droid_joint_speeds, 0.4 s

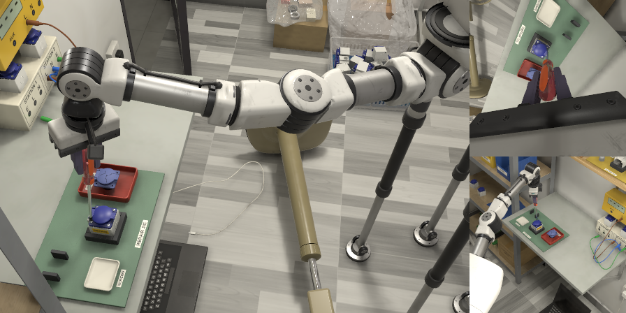R joints -16 99 71 33 -77 -98 56, 968 1 259, 17 -2 -99, 94 32 15, 22. Torso joints 680. Base. Camera 883 662 1066, -18 -59 -79, -96 29 0

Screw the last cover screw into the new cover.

[-0.02, -0.05, -0.14, 0.06, 0.14, -0.03, -2.04, 1.00, -0.001, 0.000, 0.000, 0.000]
